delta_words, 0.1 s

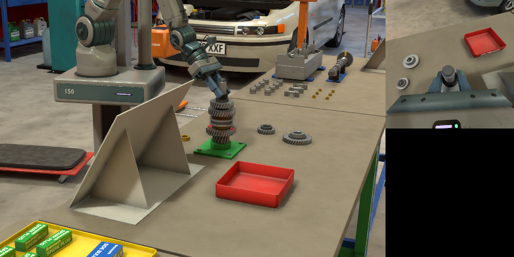R 100 426 1717, 58 71 -41, -58 0 -82, 34. Base. Camera 1420, 0 30 95, 100 -1 0

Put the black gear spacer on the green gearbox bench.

R left 1 up 9 close 14 B500500500
